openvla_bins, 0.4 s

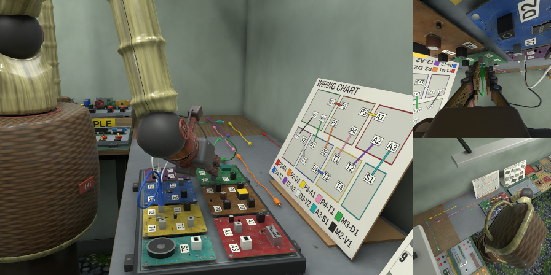R 9 70 817, 30 28 91, -94 -10 34, 10. Base. Camera 1160, 1 -97 -26

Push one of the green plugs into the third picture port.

128 135 129 128 128 128 1 128 128 128
